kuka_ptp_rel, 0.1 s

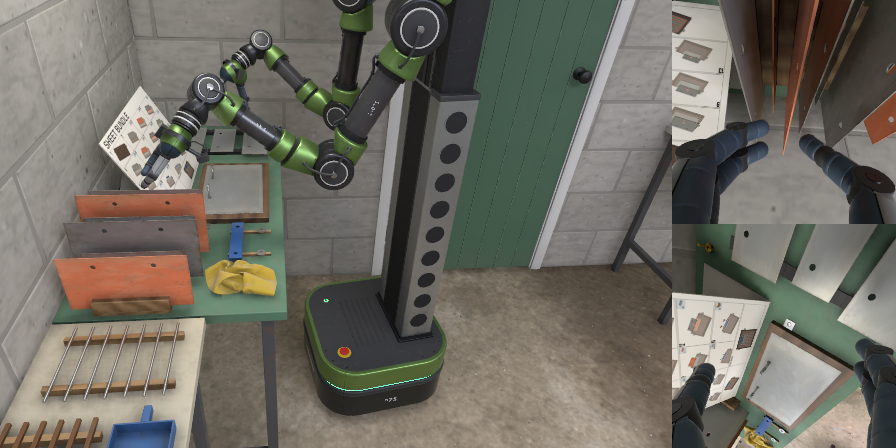R joints 37 -2 130 52 -88 142, 467 -333 985, 31 24 -92, -87 -33 -37, 126, tips 0 -75 145, 12 74 146, -12 74 147. L joints -13 19 107 -43 -91 -87, 676 174 1021, 61 -7 -79, 15 99 2, 28, tips 0 23 146, 12 -22 146, -12 -22 147. Torso joints 622. Base. Camera 536 1246 1583, -24 -80 -56, -97 25 5

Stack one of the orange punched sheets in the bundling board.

L: PTP_REL {A1 0.02, A2 -0.01, A3 -0.05, A4 0.01, A5 0.05, A6 0.03}
L: GRIP(28.2)
